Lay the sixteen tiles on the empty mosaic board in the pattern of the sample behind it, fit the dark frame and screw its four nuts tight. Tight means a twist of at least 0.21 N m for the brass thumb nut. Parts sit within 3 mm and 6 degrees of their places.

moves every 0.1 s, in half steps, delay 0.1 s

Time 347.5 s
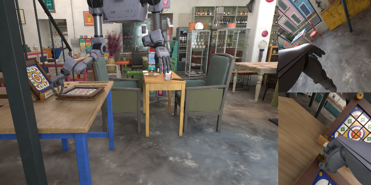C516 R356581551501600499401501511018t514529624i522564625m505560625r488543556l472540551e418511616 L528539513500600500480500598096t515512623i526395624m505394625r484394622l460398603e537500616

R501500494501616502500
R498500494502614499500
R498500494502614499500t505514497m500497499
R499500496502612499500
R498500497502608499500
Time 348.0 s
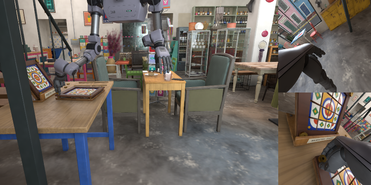C516 R356582551500600499456501590018t515529624i522564625m505560625r488543556l472540551e408507592 L528539512500600500480500598096t515512623i526395624m505394625r484394622l460398603e537500616

R496500498502600499500
R496500498502572499500
R496498498502540499500
R497500499500516500500
R496500501i499490497
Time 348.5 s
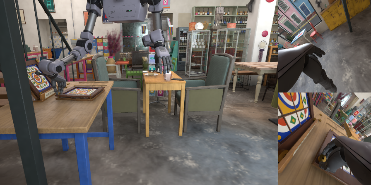C516 R356581550500600500518500598018t516530624i522565626m505561625r488543556l472540551e398503583 L528539512500600500480500598096t515512623i526395624m505394625r484394622l460398603e537500616

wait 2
Rt502507498i499494498m500498499
Rt500501500i500499500m500499500
Rt500499500i500501500m500501500
R496498501500496500500
R497494502500478500500t501499500i500501500m500501500
R498492501501456502500i500501500m500501500
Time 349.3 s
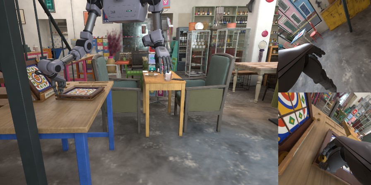C516 R356581550500600499513501599022t515528625i522567626m505563625r488543556l472540551e399504584 L528539512500600500480500598096t515512623i526395624m505394625r484394622l460398603e537500616

R500494500501426502500t500496500i500504500m500504500
R500496500500404500500t500494500i501505500m500509500r500498504l500498504
R498498501500390500500t499495500i500503500m500509499r500497506l500499504
R501500502501386502500t500498500m500505500r500497507l500499504
R500502500499388503500m500501500r500499505l500499505
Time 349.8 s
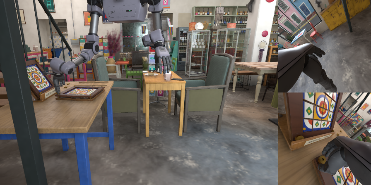C516 R356580550501600500436500577035t515522625i523571626m505573625r489540562l473539554e412509598 L528539512500600500480500598096t515512623i526395624m505394625r484394622l460398603e537500616

R502502499498388501500t500501500m500498501r500500504
R500500500498390501500m500498500l500499504
R501500502498388501500m500499500r500500502
R501500502498386501500
R500500500497388499500
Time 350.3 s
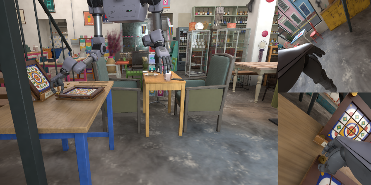C516 R356580550500600501401500488033t515523625i523571626m505571625r489540566l473538559e418510623 L528539512500600500480500598096t515512623i526395624m505394625r484394622l460398603e537500616

R500500500497388499500
R500500500497388499500
R498500501497392499500
R497498499497396499500
R499498498499396498500
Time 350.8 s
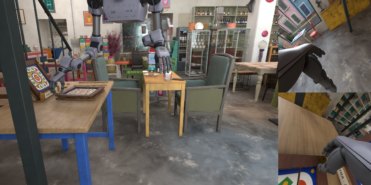C516 R356580550499600501454500411033t515523625i523571626m505571625r489540566l473538560e404505639 L528539512500600500480500598096t515512623i526395624m505394625r484394622l460398603e537500616

R501498497499398498500
R500498500499394496500
R500498500499392496500
R499498498499390496500
R501498497499388496500
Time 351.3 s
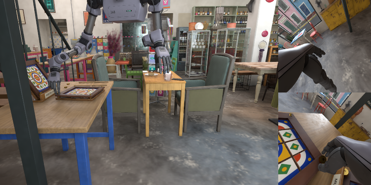C516 R356581551498600500545501411033t515523625i523571626m505571625r489540566l473538560e382499634 L528539512500600500480500598096t515512623i526395624m505394625r484394622l460398603e537500616

R502496499501388497500
R502496499501388497500
R502498499502388496500
R501498497503388498500
R502498499503388498500
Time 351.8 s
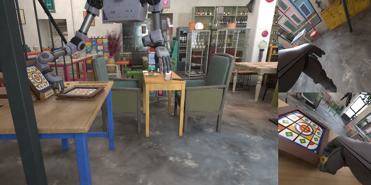C516 R356580550499600498599501490033t515523625i523571626m505571625r489540566l473538560e378501607 L528539512500600500480500598096t515512623i526395624m505394625r484394622l460398603e537500616

R503500501504390499500
R502500499504390499500
R501502497503396501500
R501504497503416501500
R502504499503450501500
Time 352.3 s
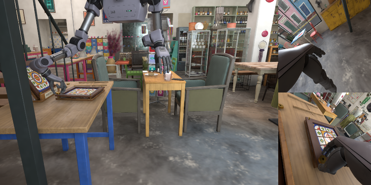C516 R356581550500600498570501571033t515523625i523571626m505571625r489540566l473538560e388500585 L528539512500600500480500598096t515512623i526395624m505394625r484394622l460398603e537500616

R500502500503478501500
hold
hold
hold
Rt500503500i500496500m500497500
Rt500506500i499493500m500495500
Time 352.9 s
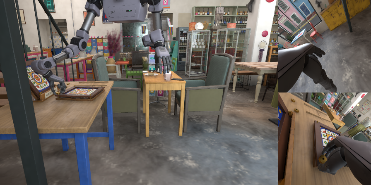C516 R356581550500600499563500578033t515523625i523571626m505571625r489540566l473538560e390500583 L528539512500600500480500598096t515512623i526395624m505394625r484394622l460398603e537500616

Rm500495500
Rt500505500i499493500m500494500
Rt499500500i500498500m500495500
Ri500498499m500494500
R500502500t500505499i500494499m500498499
